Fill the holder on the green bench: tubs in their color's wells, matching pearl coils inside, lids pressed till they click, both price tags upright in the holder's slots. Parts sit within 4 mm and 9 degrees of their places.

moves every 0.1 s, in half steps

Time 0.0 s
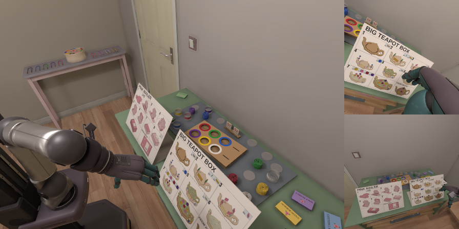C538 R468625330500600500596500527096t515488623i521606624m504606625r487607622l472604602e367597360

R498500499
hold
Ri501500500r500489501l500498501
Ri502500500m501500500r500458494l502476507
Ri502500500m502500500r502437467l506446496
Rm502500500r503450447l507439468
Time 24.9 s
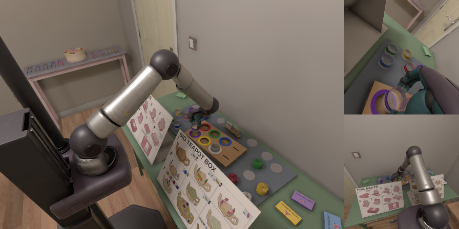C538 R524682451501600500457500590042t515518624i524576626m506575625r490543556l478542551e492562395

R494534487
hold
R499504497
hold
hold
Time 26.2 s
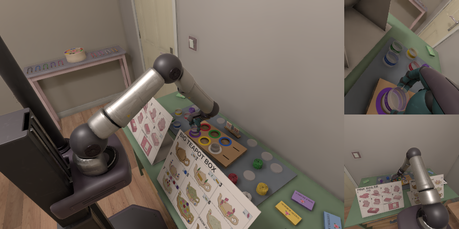C538 R524686451500600500456500590042t515518624i524576626m506575625r490543556l478542551e494566396

R503514499
R501516498
R498518499
R498518499
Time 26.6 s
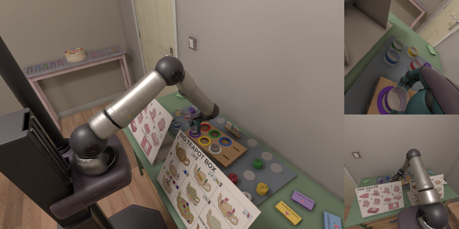C538 R524689451499600500455500590042t515518624i524576626m506574625r490543556l478542551e495568396

R499516497500500500500t501510499i500494499m500496499
Rt499504500i500498500m500499500
R502510501t499499500i499501500m500502500
Rt499497500i499503500m500504501
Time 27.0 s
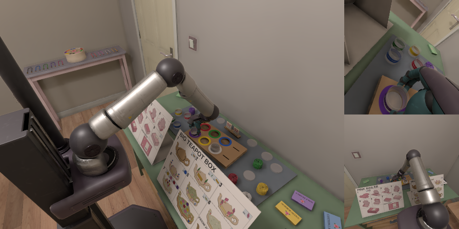C538 R524691451499600500455500590045t515516625i524577626m506575625r490543556l478542551e496570396

Rt499495500i499505500m500506500
Rt499494500i500506500m500507500r500498504l500499504
Rt500497500i500504500l500499503
Ri500501500r500498507l501498506
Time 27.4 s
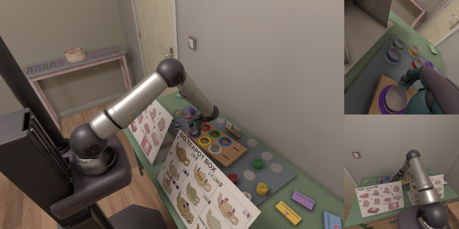C538 R524691451499600500456500590056t515511625i524583626m506582625r490541559l478541554e496570396

R499494497r500500504l500499502
R499478497r500500504l501498503
R495460504t500498500i500502500m500502500l501499503
R483446534500498500500r500500502e471470518
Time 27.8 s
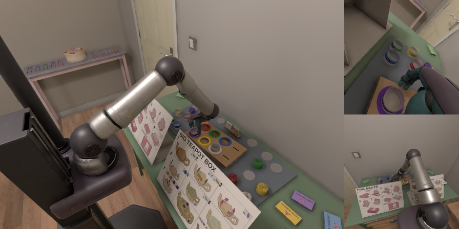C538 R524688451499600500455500590058t515511625i524583626m506583625r490541564l479539558e495568396

R467444569500496500500r500500502e460476537
R451456601500494500500e455490555
R443470620500494500500r500499501l500500501e455506562
R439484626500492500500e460522567
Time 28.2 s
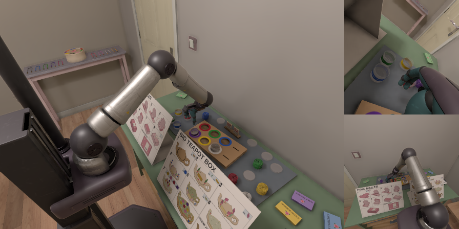C538 R517681468499600500453500588060t515510625i524584626m506584625r490540566l479539559e489565403

R438492628501492498500e460532569
R437498630501492498500e460540569
R440502629501492498500e459550568
R440508625503494499500e461560568
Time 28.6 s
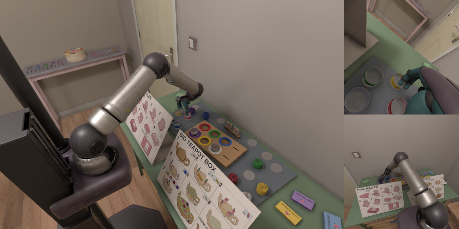C538 R507681489500600499449501586060t515510625i524584626m506584625r490540566l478539560e482571414

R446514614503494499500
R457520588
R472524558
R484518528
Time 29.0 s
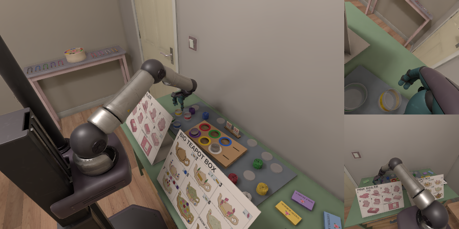C538 R501684504500600500447500585060t515510625i524584626m506584625r490540566l478539560e477581423

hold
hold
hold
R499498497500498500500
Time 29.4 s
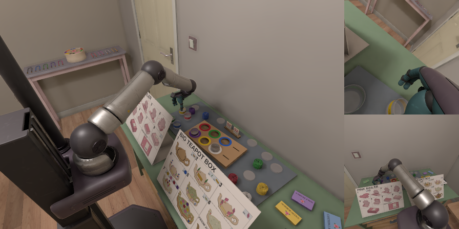C538 R500685505500600500447500585060t515510625i524584626m506584625r490540566l478539560e477582424

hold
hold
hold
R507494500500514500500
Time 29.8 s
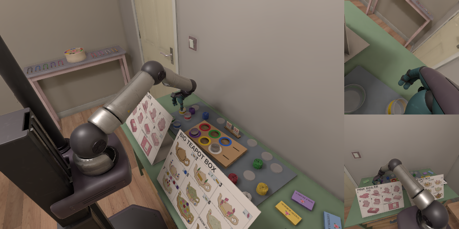C538 R500685505500600500446500584060t515510625i524584626m506584625r490540566l478539560e477583424

R514490503500530500500
R520490505500542500500
R520492505500546500500
R520498505500548500500
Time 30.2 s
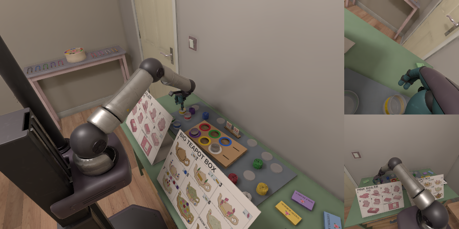C538 R503684506500600500466500594060t515510625i524584626m506584625r490540566l478539560e476580424

R520500505500548500500
R519504506500548500500
R518508505500546500500
R514522503500540500500
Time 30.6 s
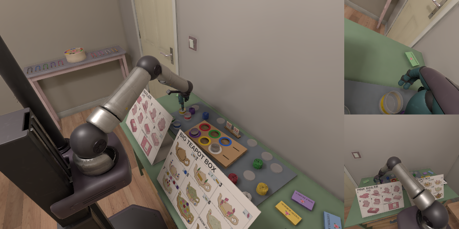C538 R507685507499600500492500600060t515510625i524584626m506584625r490540566l478539560e473577424

R509532501501532498500t500503500i500497500m500497500
R504542498t500504500i500499500m500498500e494526515
R501540498t500503500i500497500m500497500
R499528497t500504500
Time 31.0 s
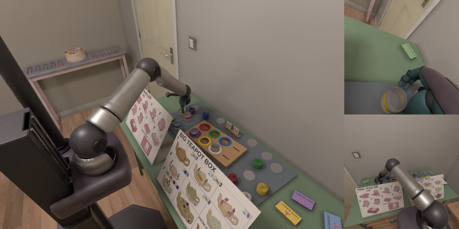C538 R508692507500600500503500600054t515513625i524582626m506582625r490540566l478539560e472580426

Rt500499500i500500499m500499500
Rt500499500i500499500
Rt500504500i500495500m500495500
hold
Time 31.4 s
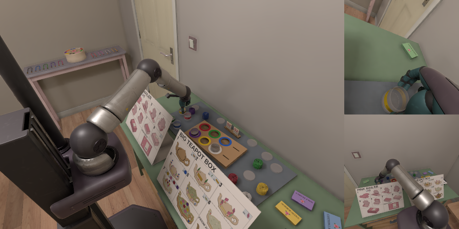C538 R508693507500600500503500600049t515515625i524579626m506579625r490540566l478539560e473581426

Ri500495500m500495500
Rt500504500i500495500m500495500
Rt500502500i500499500m500499500
Rt500508499i500497499m500498499r500500498l500501499
Rt501513498i499495499m500496499r500500497l501500497
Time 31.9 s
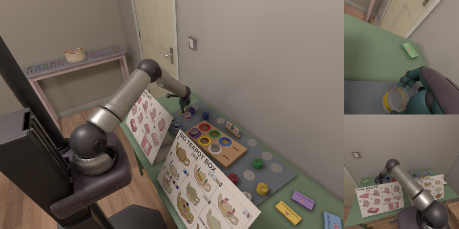C538 R508693507500600500503500600044t515517625i524576625m506575625r490540566l478539559e473581426

Rt501513497i499494499m500495498l501501497
R499494497t501514497i499492499m500493498r500500497
R499480497500498500500t501513498r500500497l501501497
R500458496500492500500
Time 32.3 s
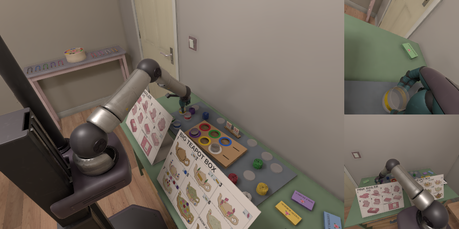C538 R508692507500600500503500600042t515518624i524576625m506575625r490540562l479540556e472581426

R502428488500480500500r500500497l500500498
R509406475500470500500m500494499r500501497l500500498
R519404455500460500500
R525418436500456500500r500501498l500501498
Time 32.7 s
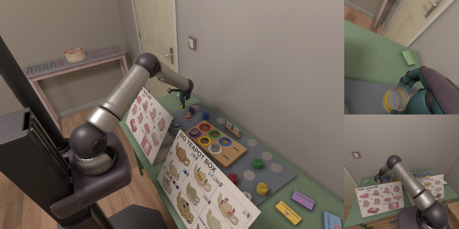C538 R509680505500600500489500599042t515518624i524576625m506574625r490541558l479540553e473573422

R531446418499454502500
R535468411499454502500e543484458
R536486410499454502500r500501499l500501499e543496460
R535494411502454501500e542504467
